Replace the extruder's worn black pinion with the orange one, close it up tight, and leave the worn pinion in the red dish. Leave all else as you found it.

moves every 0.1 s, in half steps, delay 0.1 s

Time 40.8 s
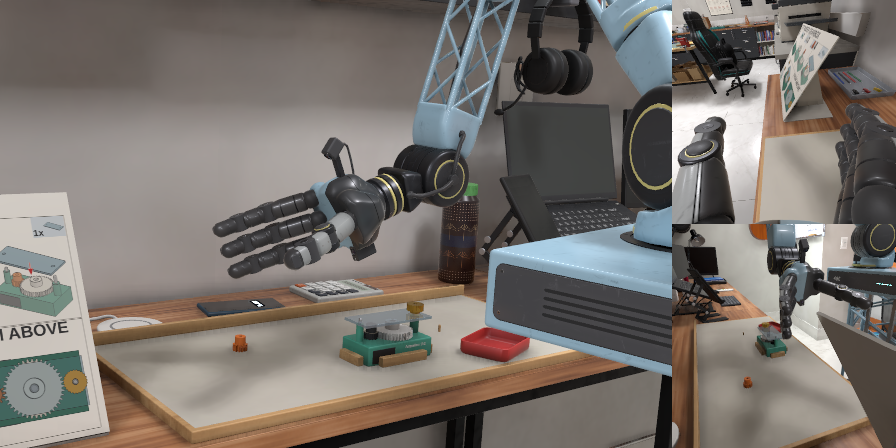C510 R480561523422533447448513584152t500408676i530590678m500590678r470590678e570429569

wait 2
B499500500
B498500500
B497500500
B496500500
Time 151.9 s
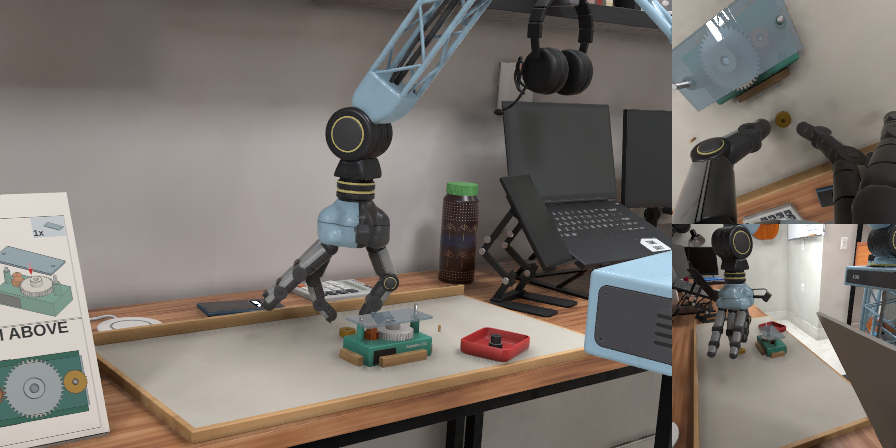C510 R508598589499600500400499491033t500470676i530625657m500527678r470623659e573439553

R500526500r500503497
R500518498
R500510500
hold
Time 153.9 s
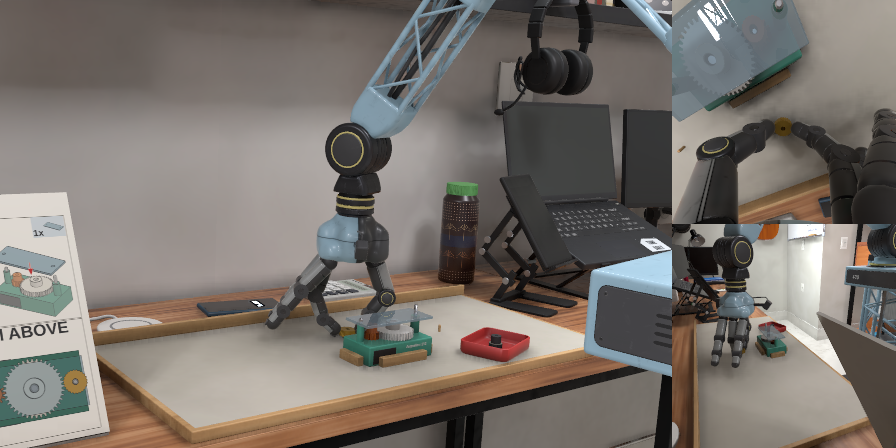C510 R508601589498600500400498491020t500476676i530615665m500519677r470612667e572441554

R506466497500486500500i500492505r500497502
R509458495500472500500i500493505
R513456494500458500500
R519460493500448500500i500496502r500499501
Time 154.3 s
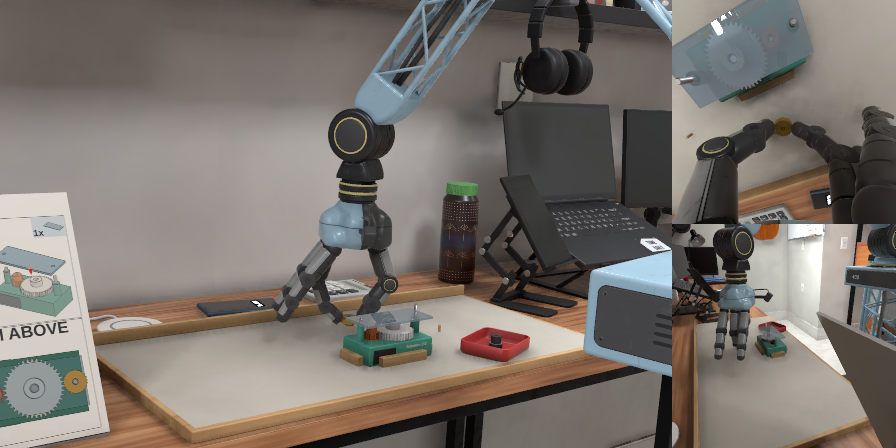C510 R509594588498600500403498477020t500476676i530607671m500520677r470608670e578436552

R519466491498440500500i500502499r500498501
R521468489498436498500i500502498r500499500
R521474489500436498500i500499500
R521478489500436500500
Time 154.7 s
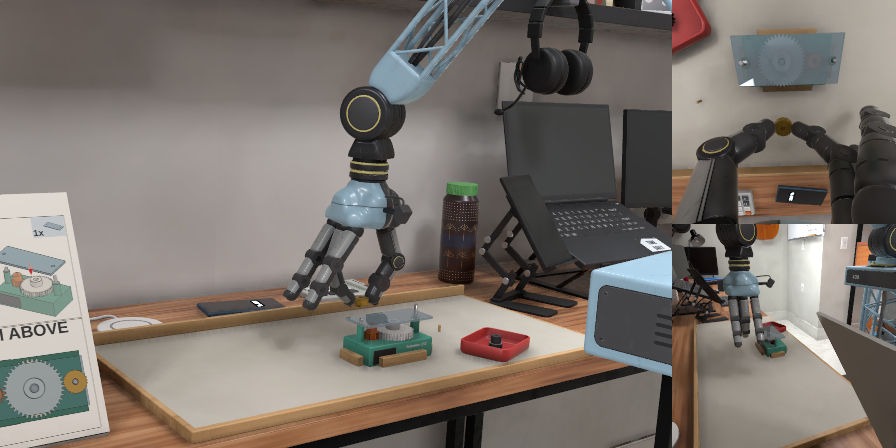C510 R513587586498600499422498437020t500476676i530606671m500520677r470603673e587433554

R521480489500434500500i500495503
R523482491498434500500i500495502
R521484489498436500500
R521486489500436500500
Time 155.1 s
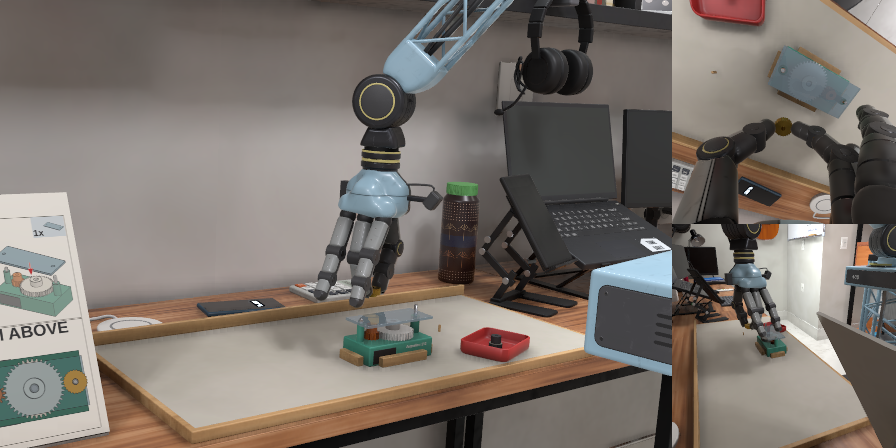C510 R518583584499600498461498408020t500476676i530599674m500520677r470602674e597432556

R521486489500434500500i500496502e542504515
R523488489500434498500e545508518
R523492491498436500500e541508517
R521494489498436500500e538508513
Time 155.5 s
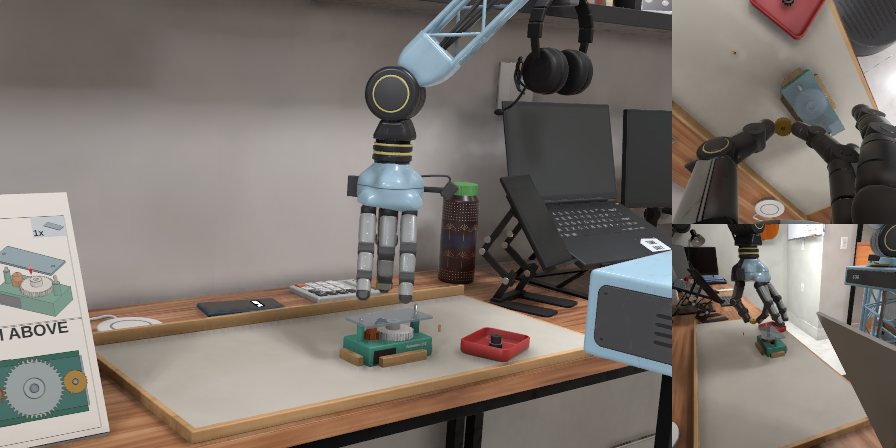C510 R522580582500600499502499400020t500476676i530596676m500520677r470602674e603432558

R521494487500436500500e536508513
R521494489500434500500
R521496489500434500500
R521498489500436500500
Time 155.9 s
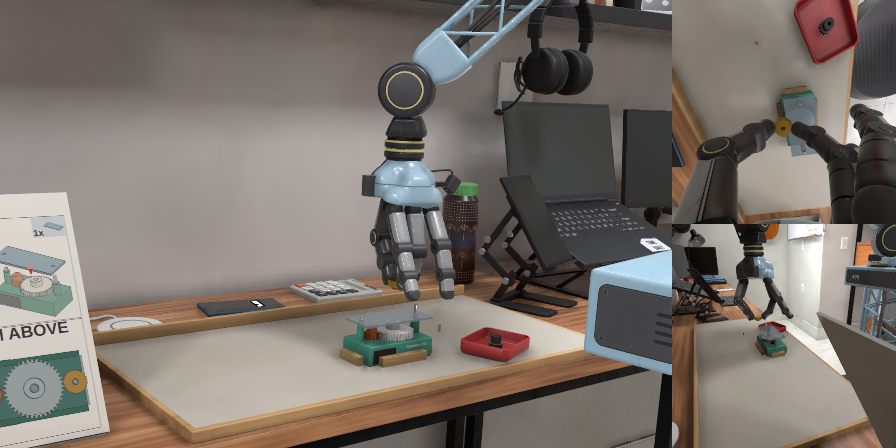C510 R526579580500600498548499412020t500476676i530595676m500520677r470602674e611434561

R521500489498438498500
R521504489498440498500
R517508492500446500500
R515508492500456500500
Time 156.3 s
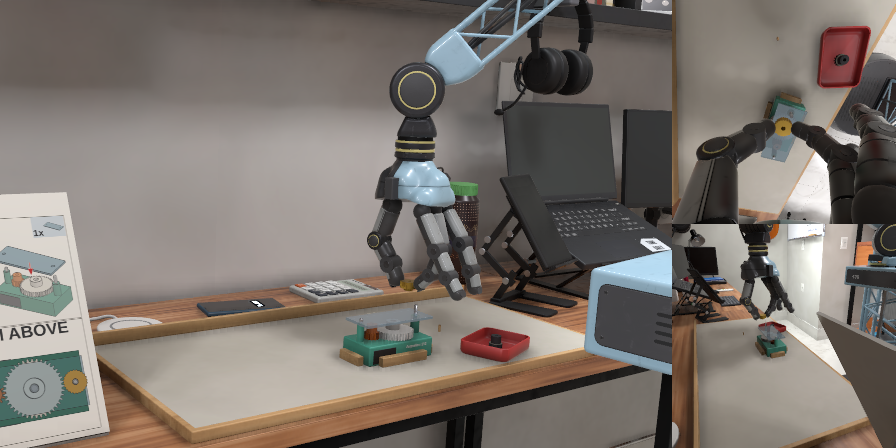C510 R531579577502600498583498444020t500476676i530595677m500520677r470602674e618436564

R511508492500464500500
R509512495500472500500
R506512497500482500500
R504512497500490500500
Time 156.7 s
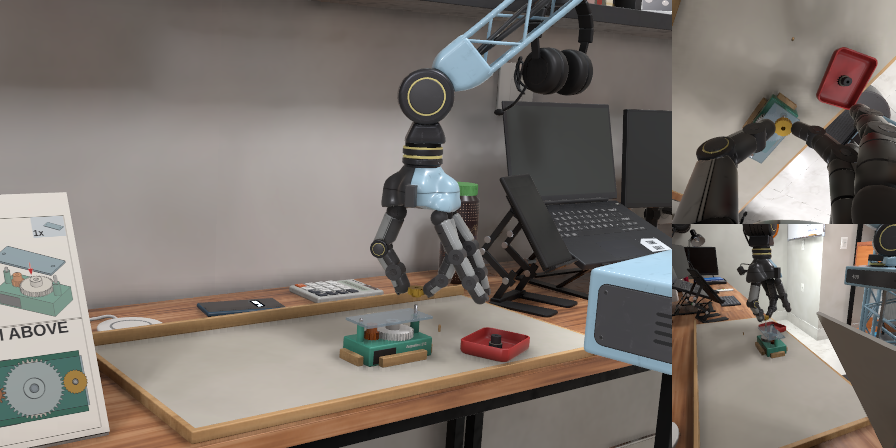C510 R534581576502600499595498469020t500476676i530595677m500520677r470602674e621439566

R502508498
hold
R500500500
hold
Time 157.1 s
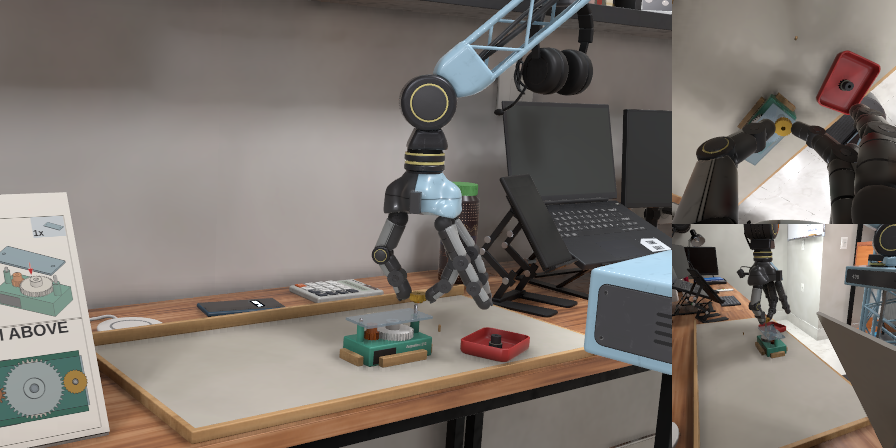C510 R534583576502600499596498473020t500476676i530595677m500520677r470602674e622440567

hold
R498500500
R496500501
R496500501
R498502500
R500504500
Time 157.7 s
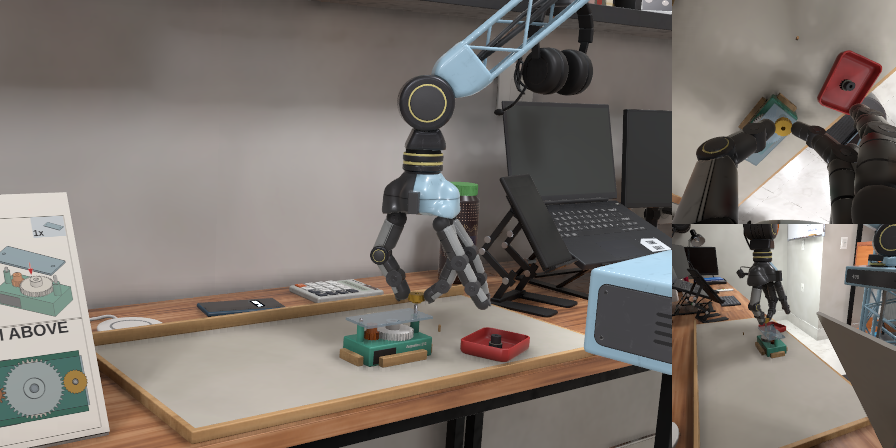C510 R533583576502600499596498473020t500476676i530595677m500520677r470602674e621440567

R500506500
R500504500
R500502500
R500502500
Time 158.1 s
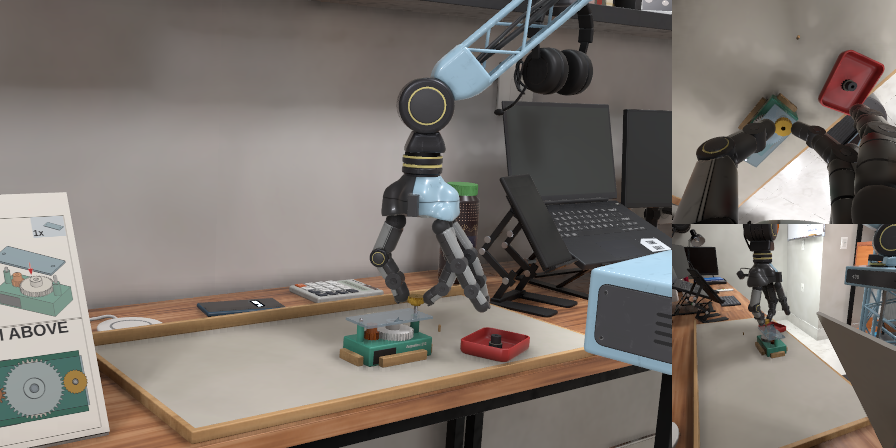C510 R533584576502600499596498473020t500476676i530595677m500520677r470602674e621441567

R500504500
R500506500
R502506500
R502504500500498500500
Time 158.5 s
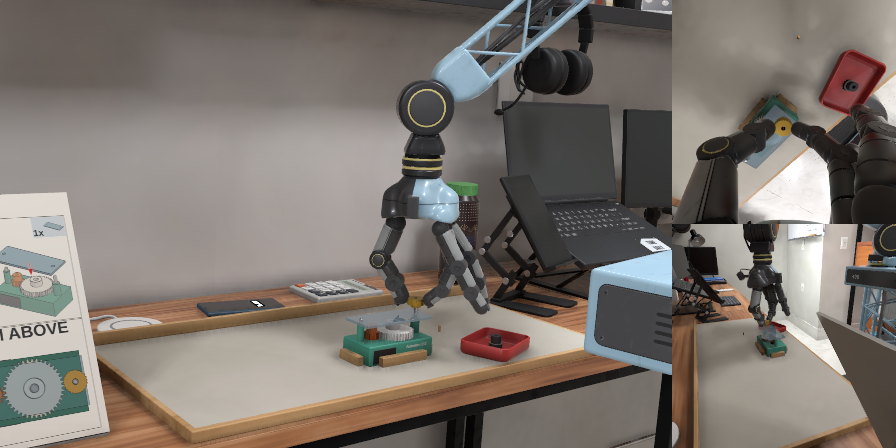C510 R533585576502600499596498473020t500476676i530595677m500520677r470602674e620441568

R500504500
hold
R500502500
R500502500
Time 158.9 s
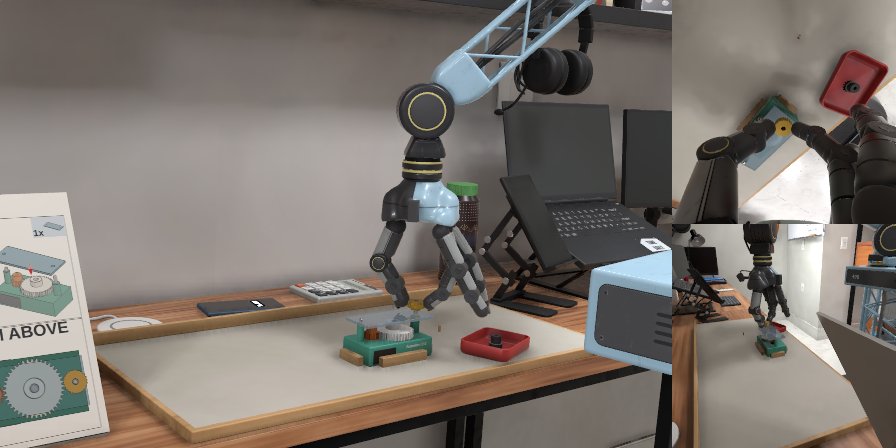C510 R533586576502600499597498474020t500476676i530595677m500520677r470602674e620442568

R500504500
R500504500e505508505
R500500500e500500500
hold
R500500500
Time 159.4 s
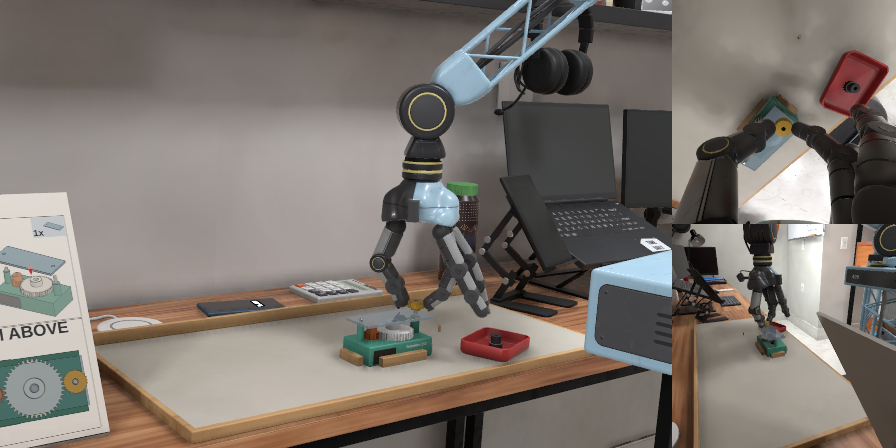C510 R533586576502600499597498474020t500477675i530595677m500520677r470602674e620442568

hold
hold
hold
R502500500500514502500t500509497m500486495
R502500498502530502500
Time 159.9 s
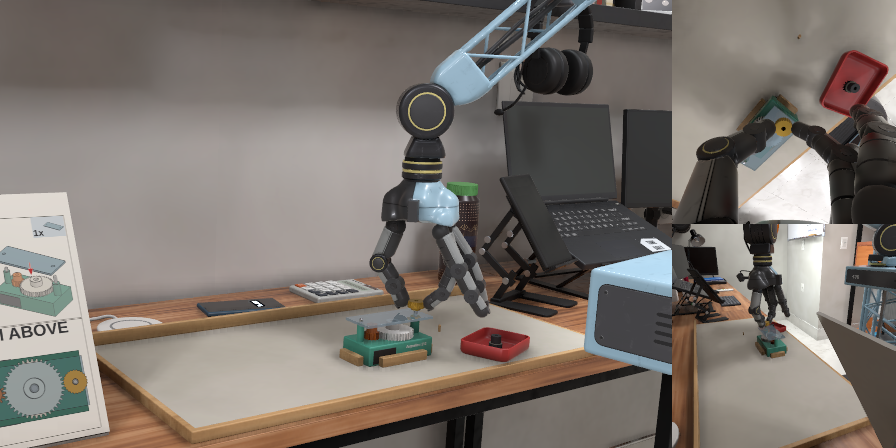C510 R533586576502600499597498474020t500477675i530595677m500520677r470602674e620442568

R502500498502550502500
R500500498500568500500
R500500498500584500500
R500500498500592500500
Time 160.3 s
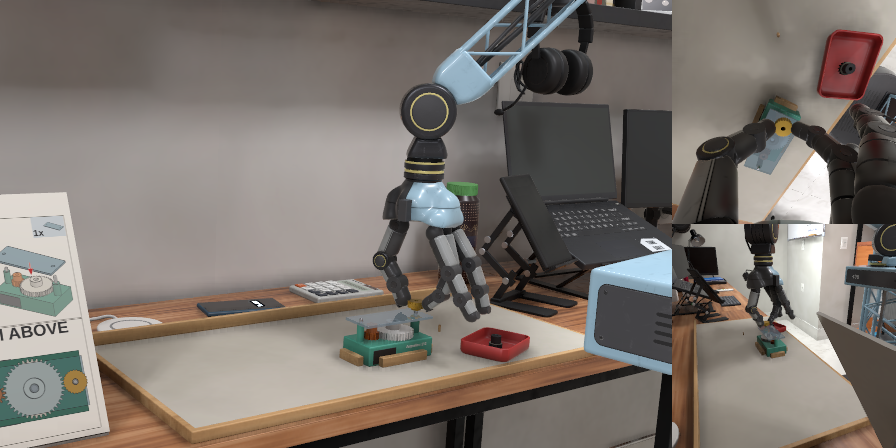C510 R533586576500600500582499443020t500476675i530595677m500520677r470602674e617437564

R500498498500596500500
R500500498500598500500e464474470
R500500498500598500500
R500500500500600500500
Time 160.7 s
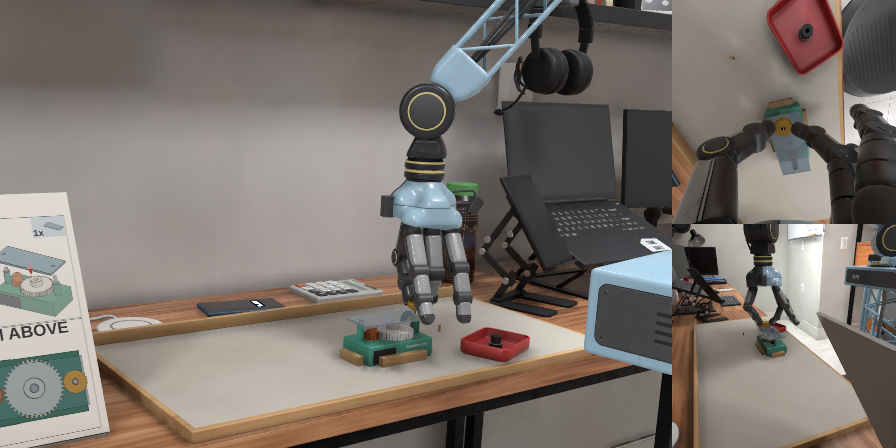C510 R533586576500600499517499402020t500476675i530595677m500519677r470602674e607430556

R500500500500602500500
R498498500502602500500
R500500500500602500500
R500500500500602500500
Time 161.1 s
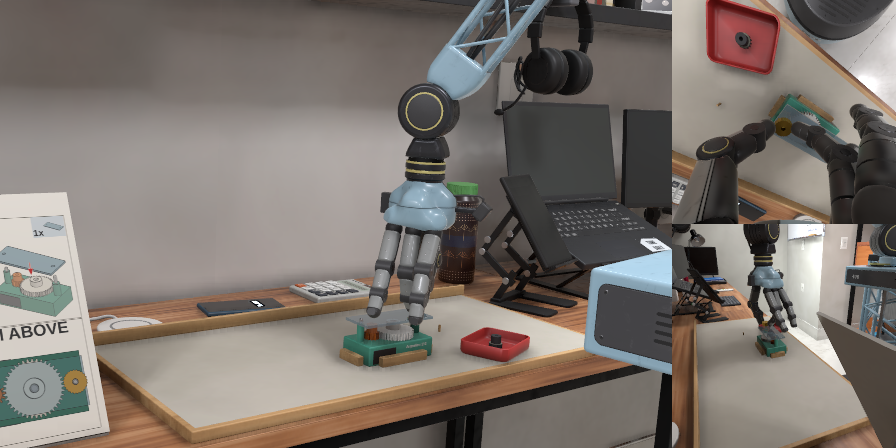C510 R533586576499600499454499411020t500476675i530595677m500519677r470602674e601426550

R498500500500604500500
R498498500500606498500
R500498500500606500500
R500500500500608500500
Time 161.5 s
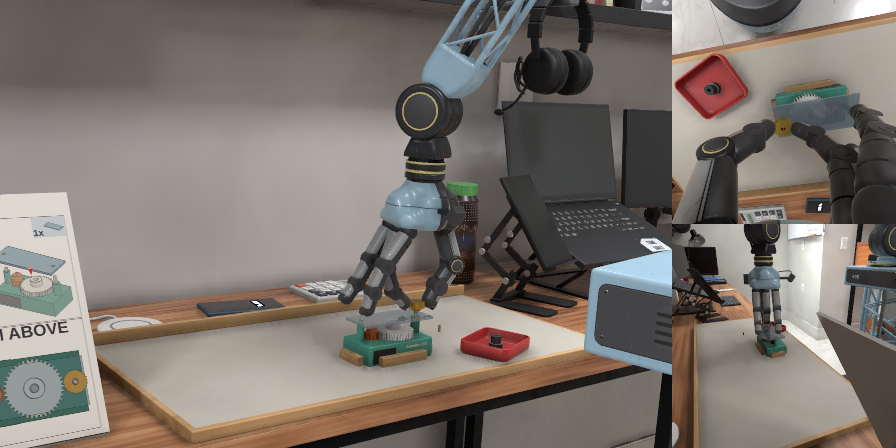C510 R533586576499600500405499469020t500476676i530595677m500519677r470602674e592422543

R500500500500610500500
R500500502500612500500e462494469
R500498500500612500500
R500498500500612500500
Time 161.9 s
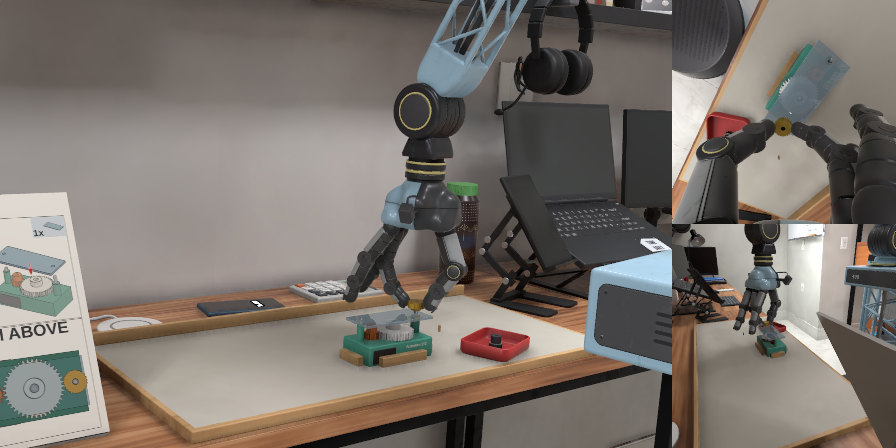C510 R533586576499600500417499556020t500476676i530595677m500519677r470602674e581420534

R500500500500610498500
R500500500500610498500
R500500500502612500500
R502498500502612500500
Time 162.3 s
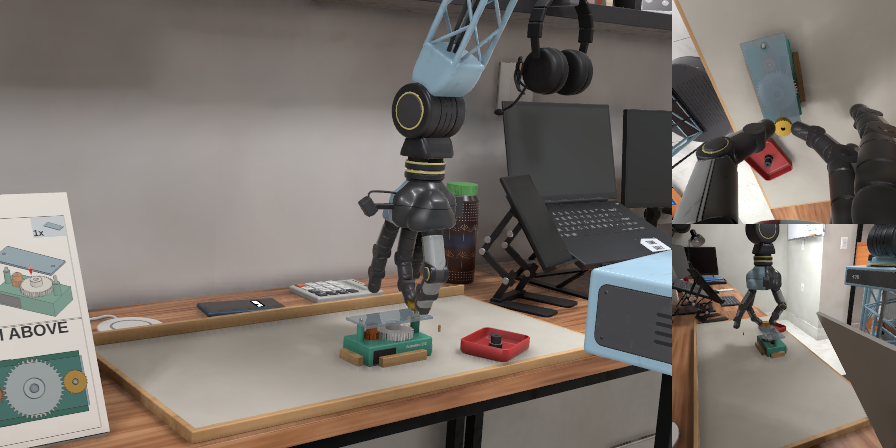C510 R534586576500600500474500597020t500476676i530595677m500519677r470602674e574419529

R502498500500612500500
R502500500500610500500
R502500500502610500500
R500500500502612500500
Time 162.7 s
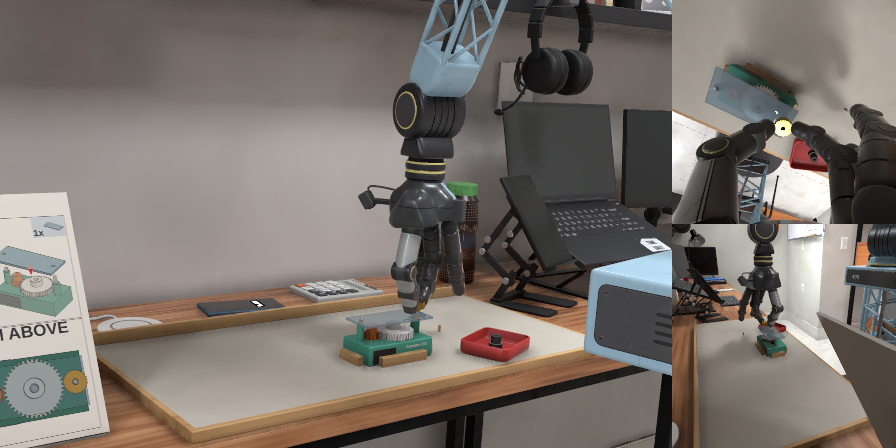C510 R534586576500600500562500579020t500476676i530595677m500519677r470602674e563420519

R500500500500612500500e462508469
R500500498500608500500
R500500498500606500500
R500498498500606500500
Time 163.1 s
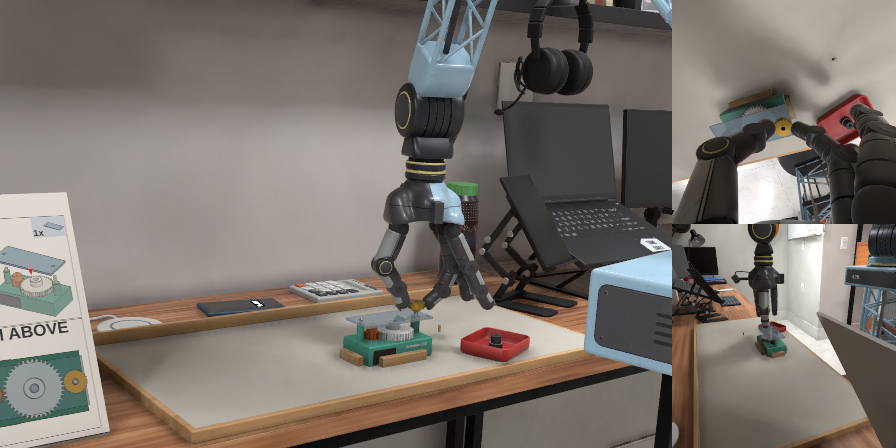C510 R534586576500600500600500509020t500476675i530595677m500520677r470602674e555422513

R500498498500606500500
R500500498500606500500
R500500498500606498500
R500500500500598498500
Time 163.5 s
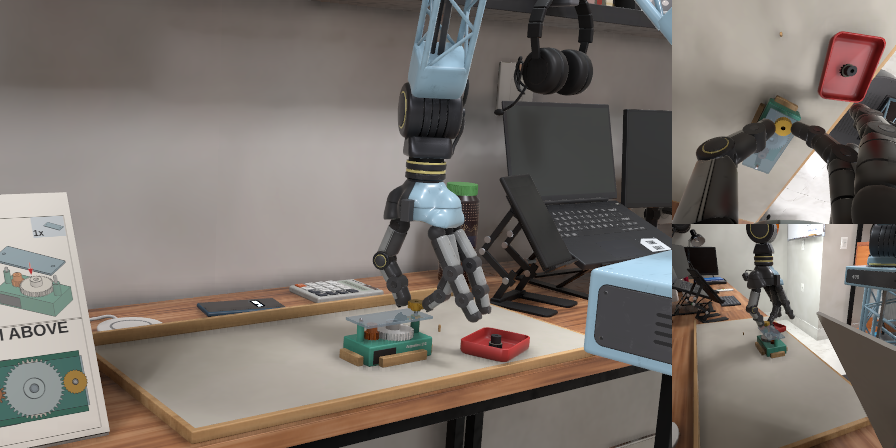C510 R534586576500600500583500444020t500476676i530595677m500519677r470602674e549425507

R500500498500582500500
R500498498500562500500
R500500500500542500500
R500500500500524500500e482510486
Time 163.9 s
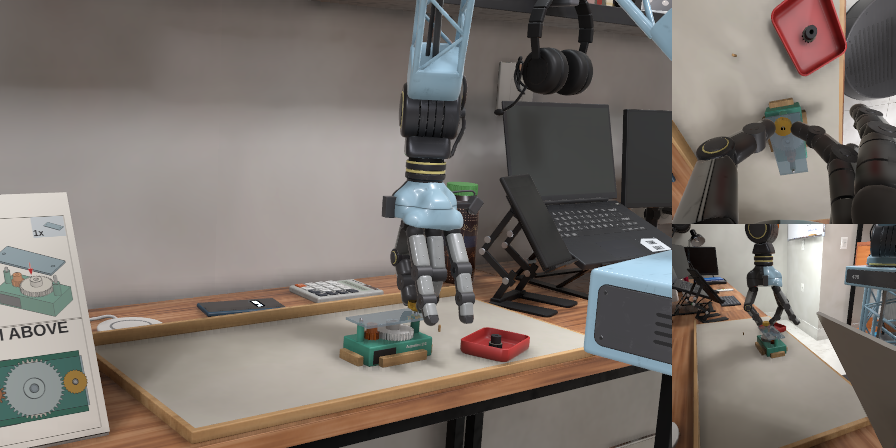C510 R534586575500600499535499406020t500476676i530595677m500519677r470602674e541429501

hold
hold
hold
R500498498500496500500t500507498m500490497r500505497
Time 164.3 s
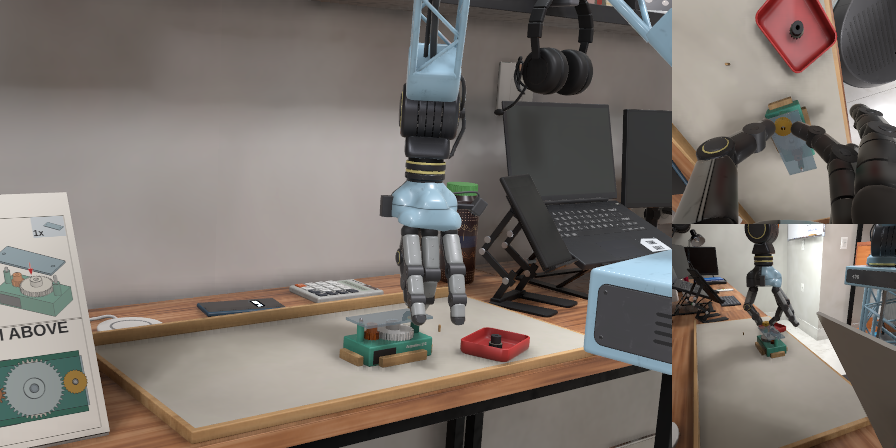C510 R534586576500600499524499403020t500476676i530595677m500519677r470602674e539430500

R500498498500488500500t500502499m500497499r500502499
R500498500500470500500t500499500m500501500r500501500
R500498500500450500500r500499500
R500496500500426500500m500501500
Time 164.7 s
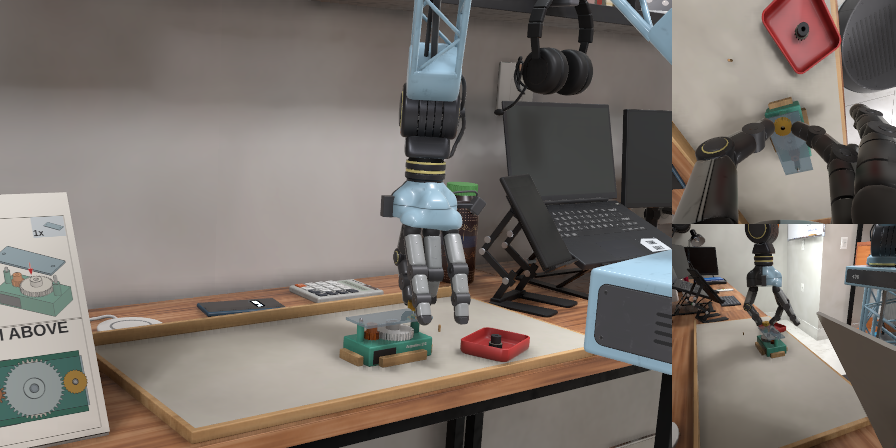C510 R534586575500600499534499406022t500475676i530595677m500520678r470603674e540429501

R502496500500406500500t500499500m500501500r500497502
R502498502500398500500t500497500i500505497m500504500r500501500
R502498502500396500500t500496500m500504500r500502499
R500500502500394500500i500508496r500507496
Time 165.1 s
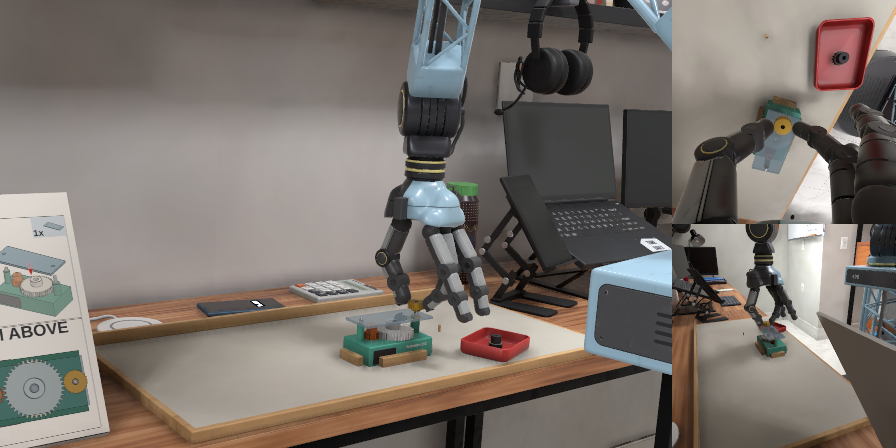C510 R534586576501600500588499453027t500473676i530597675m500523678r470602674e549424508

R500500500500392500500t500499500i500516491m500502500r500513491
R500500502500392500500i500519488r500511492
R500498502500392500500i500516489r500514489
R500498502500392500500i500511491r500510492
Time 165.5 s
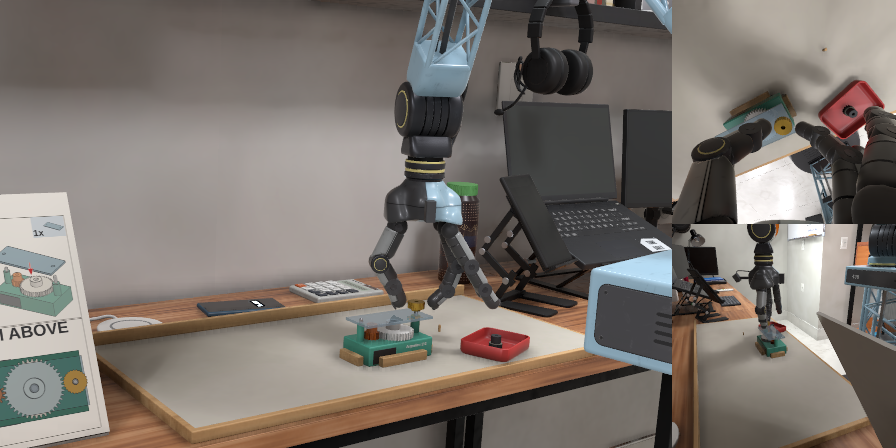C510 R534586576501600500598499521031t500471676i530612667m500526678r470609669e556422513

R500500500500392500500i500507494
R500500500500392500500
R500500500498390500500r500506495
R500500500498390500500i500501499r500506495
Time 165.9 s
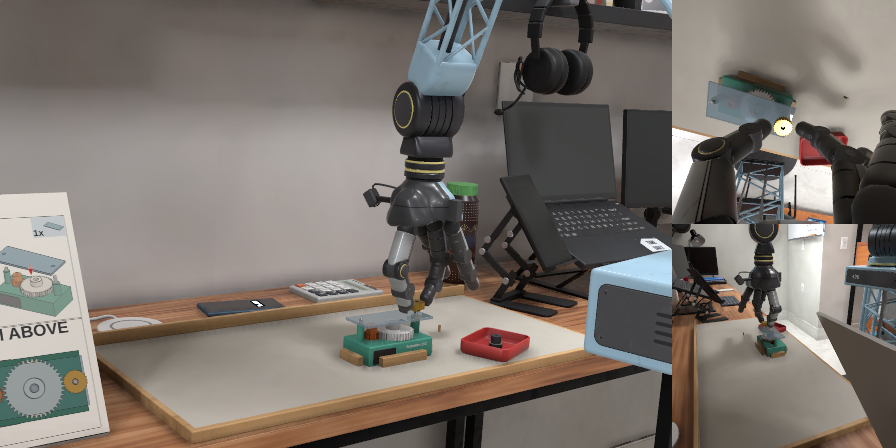C510 R534586576501600501553499585032t500471676i530623658m500526678r470614666e564420519

R498500500500392500500
R498500500500392500500
R500500500498392500500r500505496e547500538
R500500500498392500500r500505496
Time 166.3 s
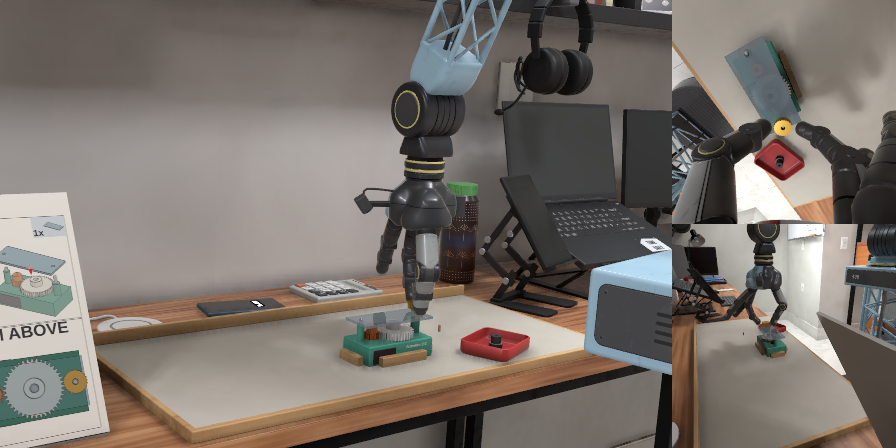C510 R533586576500600501465499594032t500471676i530624657m500526678r470616665e575419528

R500500500500392500500r500505496
R500500498500392500500r500505496
R500500498498392500500r500505496
R500500500498392500500r500505496
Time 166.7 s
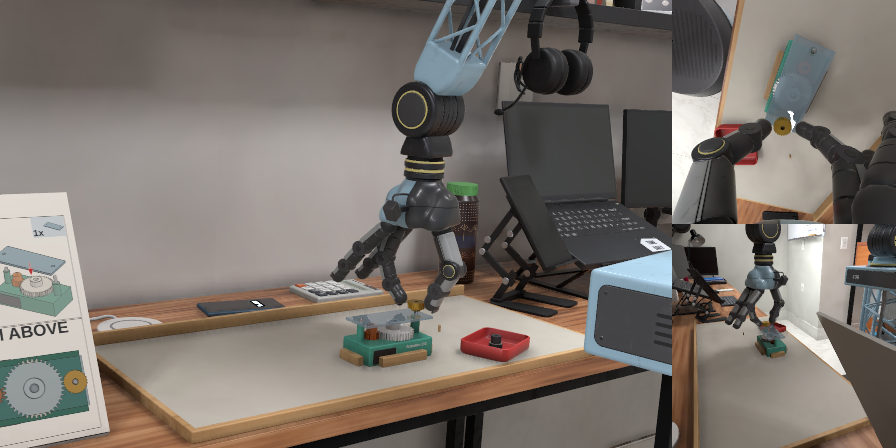C510 R533586576500600501408499540032t500471676i530624657m500526678r470621661e583420535

R500500500500392500500
R500500498500392500500
R502500498500392500500
R502502500498392500500r500502498e548516542
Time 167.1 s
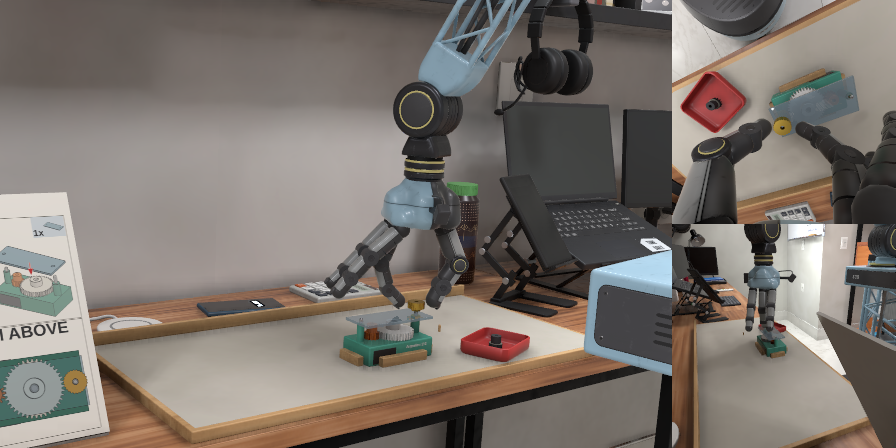C510 R533585576499600500404500471032t500471676i530624657m500526678r470623658e590421540

R502502500498394500500
R500500502500396500500
R500500500500398500500
R500500498500398500500
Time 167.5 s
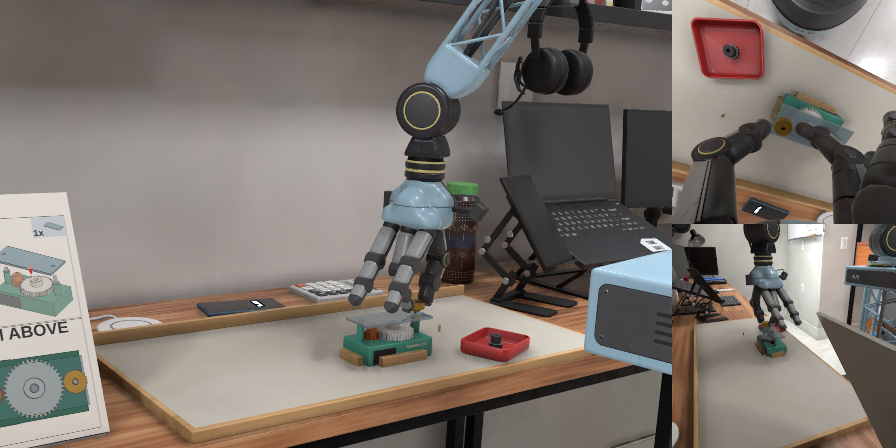C510 R533586576500600499453499412032t500471676i530624657m500526678r470623659e599425549

R502502500500400500500r500503497
R502500500500402500500e545528538
R500500500498402500500
R502500502498402500500
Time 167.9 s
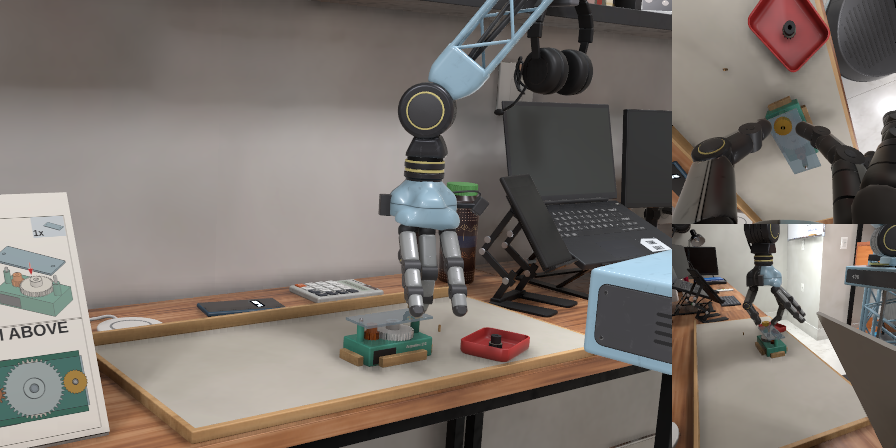C510 R533585575500600500525500403032t500471676i530624657m500526678r470623659e607430556

R500502500500404500500
R500504498500406500500
R500504500500416500500
R502504502500430500500
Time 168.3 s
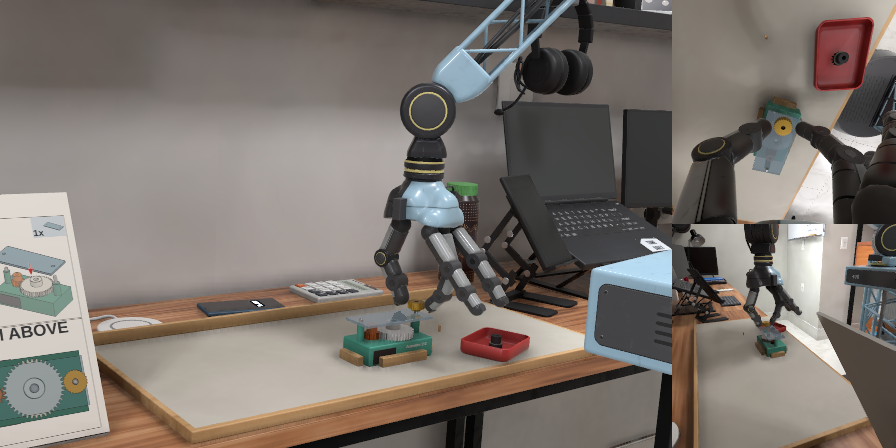C510 R533586576501600500582499443032t500471676i530624657m500526678r470622659e615436563

R500502500500456500500
hold
hold
hold
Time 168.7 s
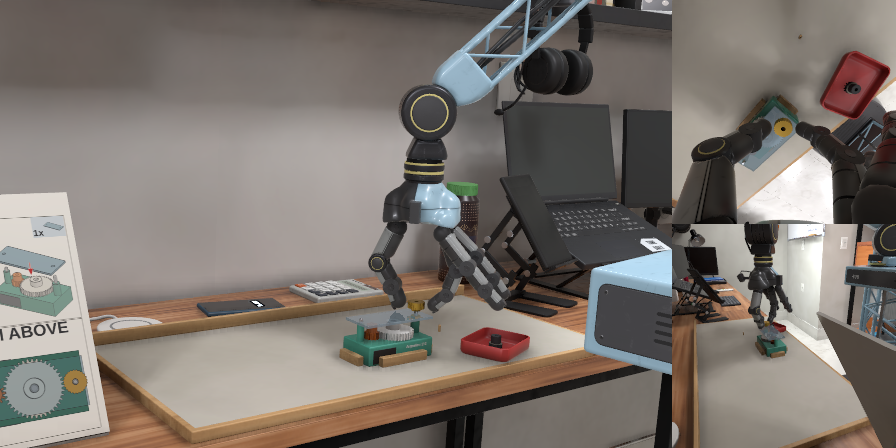C510 R534586576501600500597499475032t500471676i530624657m500526678r470622659e619440567

R500498498500502500500t500503500m500497500r500502498
R502498498500506500500t500505500m500495500
R502498498500510500500t500505500
R500500500500516500500t500505500m500495500r500503497
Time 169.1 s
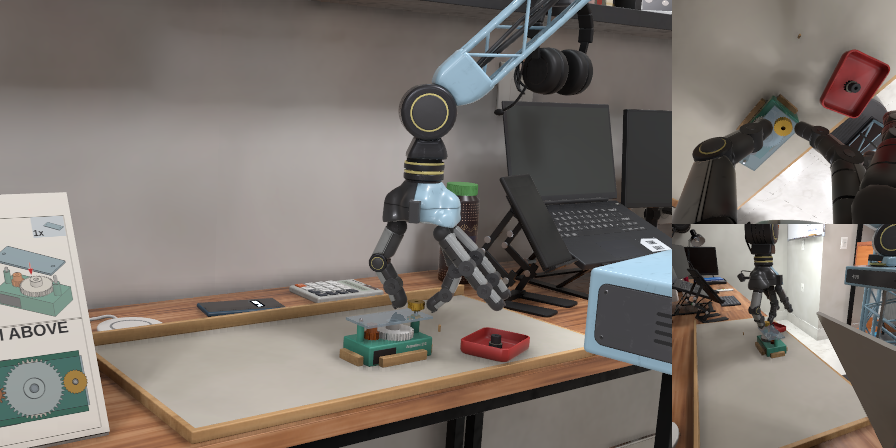C510 R534586576501600500596499473027t500473676i530624657m500524678r470622660e619439566

R500500500500526500500t500502499m500498499r500503497
R500500500500538500500t500505498i500496503m500494498r500501499
R502500500500556500500t500508497i500493506m500488496r500497502
R500500500500574500500t500509497i500492506m500487496r500494505e479478479
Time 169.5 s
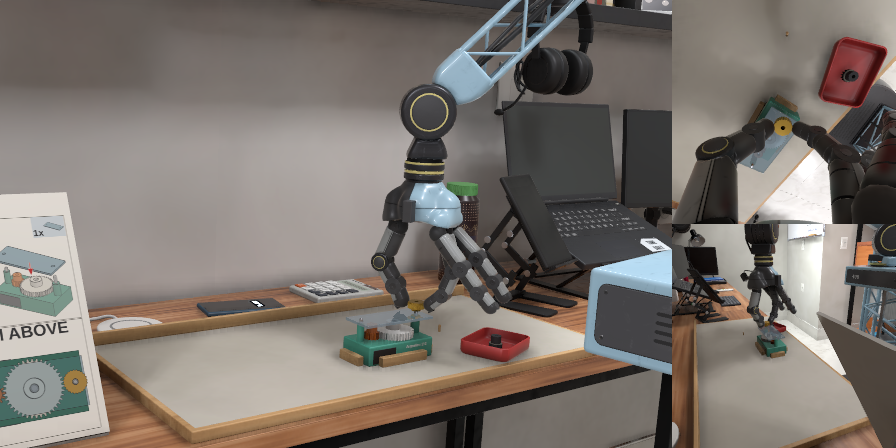C510 R534586576501600500590499456022t500475676i530623658m500521678r470621661e617437564

R500498500500586500500t500510497i500492506m500487496r500493505
R500498500500594500500i500492506r500495504
R500498500500598500500i500492505r500496503
R500498498502598500500i500492505m500487495r500494504
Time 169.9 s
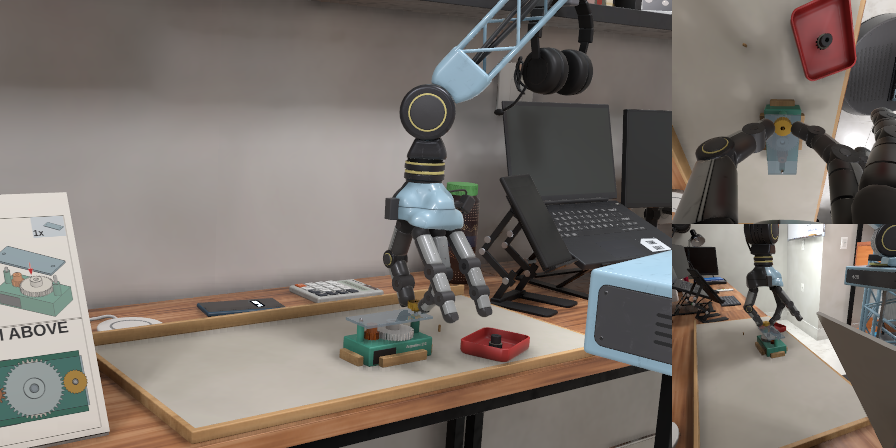C510 R533586576500600499549499413020t500476676i530613665m500519678r470612668e611432559

R500498498502600500500i500492505r500497502
R500498498500600500500i500492504
R500498500500600500500i500492504r500499501
R500498500500602500500i500493504
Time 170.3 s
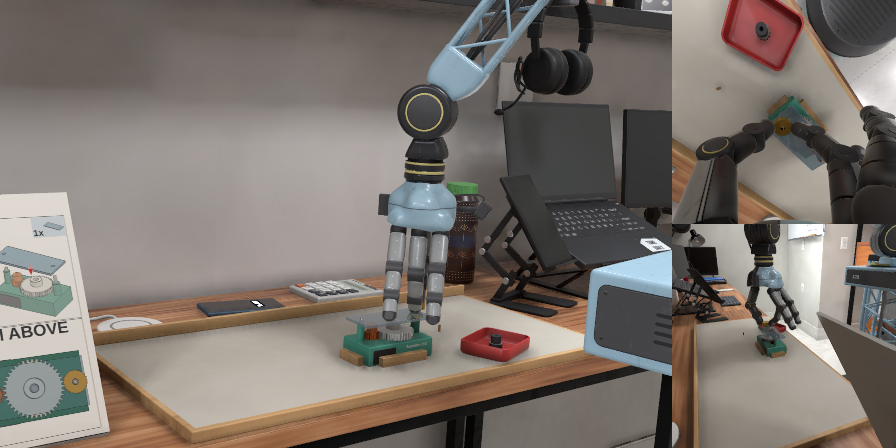C510 R533586575500600500477499403020t500476676i530604671m500519677r470607671e602426551

R500500500500604500500r500499500
R500498500500606500500i500495503r500501499
R500498500500606500500
R500498500500606500500
